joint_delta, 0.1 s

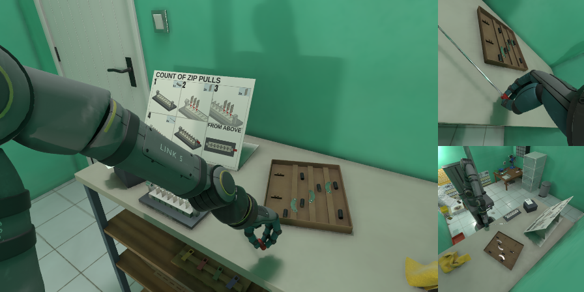R joints -63 18 -64 133 -21 8 51, 452 -34 51, -1 -2 -100, 89 -46 0, 6, tips 13 30 103, 18 49 105, 3 49 105. Torso joints 505. Base. Camera 85 -219 507, 70 53 -48, 58 -81 -5

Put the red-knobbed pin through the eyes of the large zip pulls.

R505497500506492481492494t501512496i500492497m500495498 B500500500
